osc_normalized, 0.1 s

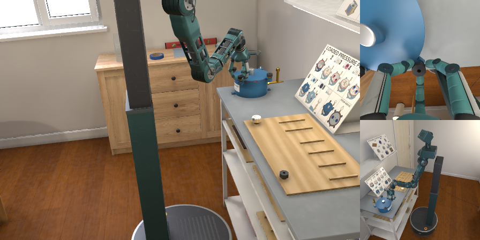R 403 298 122, 1 1 -100, -59 -81 -1, 29, tips 0 -24 152, 20 11 152, -20 11 152. Base. Camera -77 -1428 782, 8 89 -45, 99 -12 -8

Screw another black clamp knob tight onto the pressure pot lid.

[-0.016, -0.028, 0.005, 0.000, 0.000, 0.029, 0.49, 0.000, -0.026, -0.005, 0.019, 0.013, 0.000, -0.018, 0.012, -0.001, 0.000, 0.000, 0.000]
